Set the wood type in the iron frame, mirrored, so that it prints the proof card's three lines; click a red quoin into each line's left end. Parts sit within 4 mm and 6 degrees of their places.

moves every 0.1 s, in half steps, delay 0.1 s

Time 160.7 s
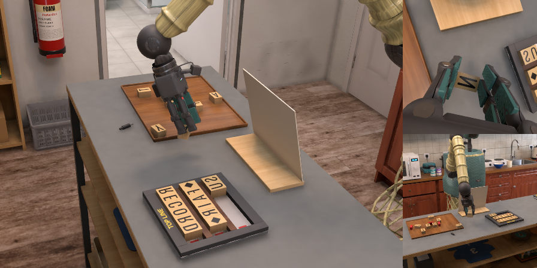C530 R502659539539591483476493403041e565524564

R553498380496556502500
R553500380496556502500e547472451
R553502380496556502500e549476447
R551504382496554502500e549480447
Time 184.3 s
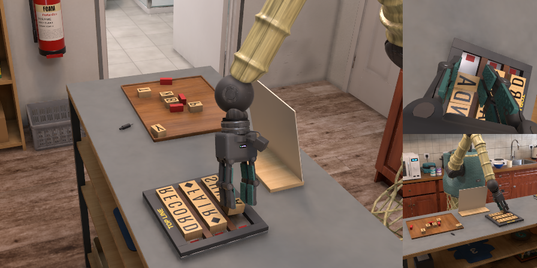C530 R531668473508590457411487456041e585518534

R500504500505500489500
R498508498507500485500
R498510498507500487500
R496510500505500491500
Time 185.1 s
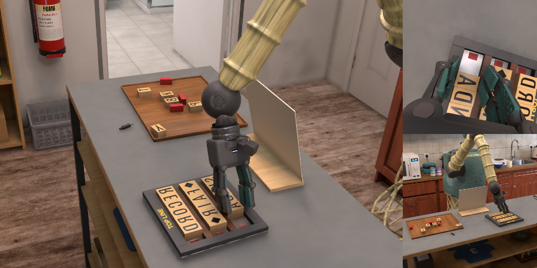C530 R530671473519591462411500455051e584522526

hold
hold
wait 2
R500486500
R500472502
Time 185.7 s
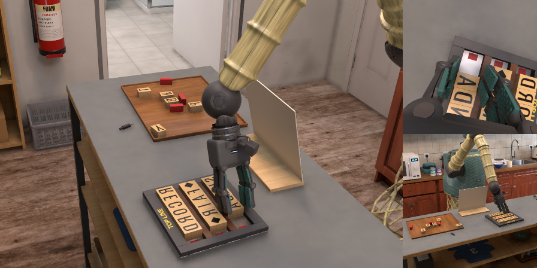C530 R530671473519591462411500455045e584522526

R495462513500494500500
R487462527500484500507
R473472551500470500500
R461482572500460500500e467504535
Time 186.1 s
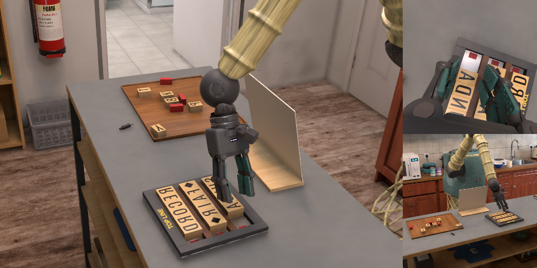C530 R529664476521591463413499450048e586519529

R452492587500452500500e456514541
R449498597502446500500e448520545
R448500602502442500500e446524545
R446500604500442500500e450524543
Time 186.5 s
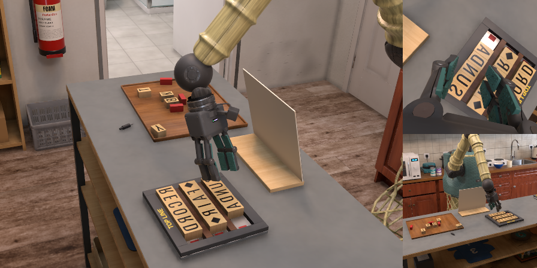C530 R519661494532591472435499424052e578521539

R446502604500444500500e452526541
R446500602502444500500
R444500602502442500500
R444500604502442500500
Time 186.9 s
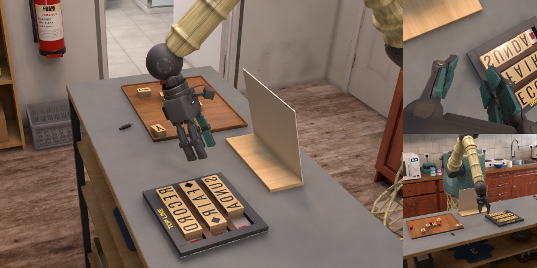C530 R507661517541591488473499404052e568526549

R442500604502444500500
R442500602502444502500
R442504602500442502500
R442506602500442500500
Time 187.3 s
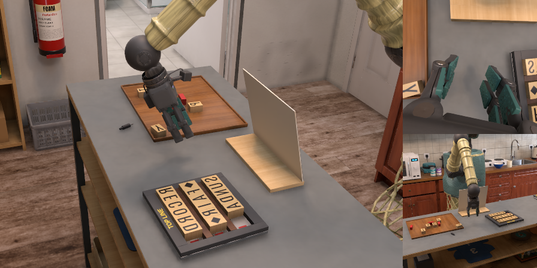C530 R495661539542591506515500401052e560531558

R445510592502448502500
R453514577502456502500
R467516553500468502500
R481514532500480502500
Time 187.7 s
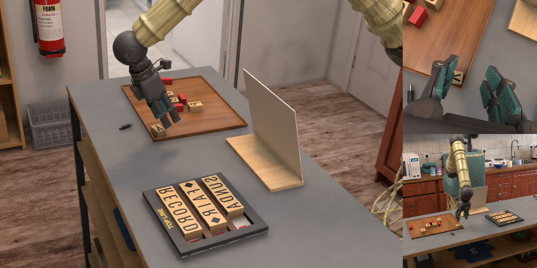C530 R483663560537590521550500414052e554536566

R491508513
R498502502
hold
hold
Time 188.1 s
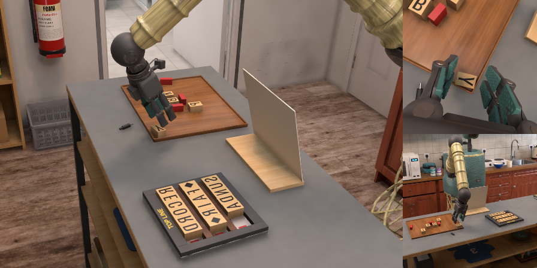C530 R481665564534591524558500418052e553537567

R500510498
R500522498
R500526500
R500522500
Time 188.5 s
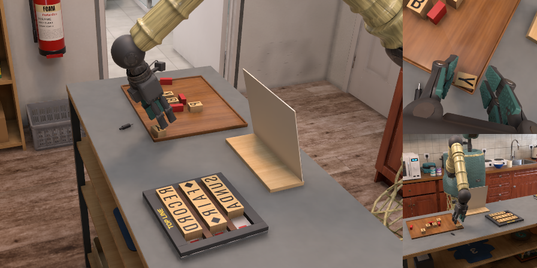C530 R481668564534591524558500418052e552539567

R502516500
R502510498
R502504498
hold
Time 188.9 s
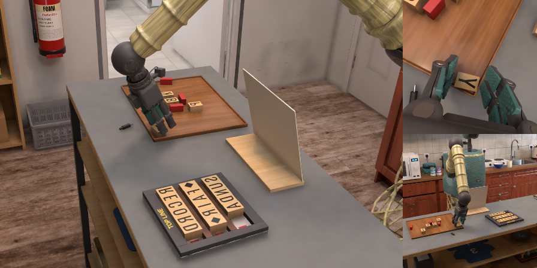C530 R481672564534591524558500418052e551541567

R502500500500500500479
hold
hold
hold
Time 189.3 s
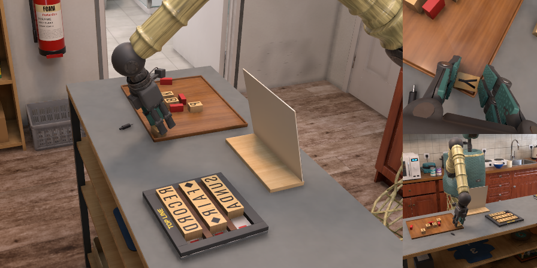C530 R481672564534591524558500418041e550541567

hold
hold
R500480500
R502460498
R509448485500508500500
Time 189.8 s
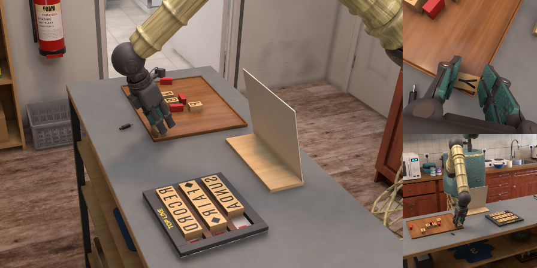C530 R481671564534591524558500418041e551540567

R519450468500516500500
R535462442500528498500
R548474421498540496500
R557486402496550498500
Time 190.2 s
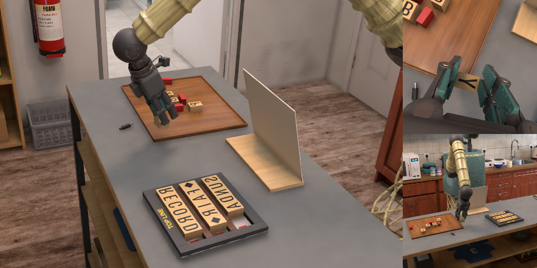C530 R485661557537591520547500412041e556534565

R562494391496554498500
R565498387496556498500
R565500387494558499500
R563500389494558499500
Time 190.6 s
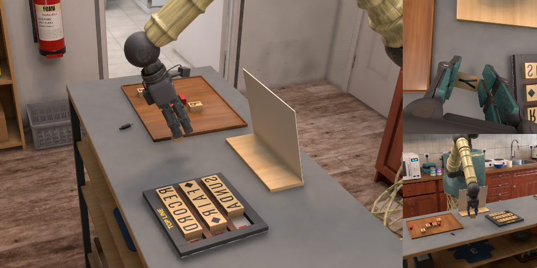C530 R497659535542591502511498401041e562529557

R563498387494558501500
R563500387494558501500
R563500387494556501500
R561500387496556502500e550472457
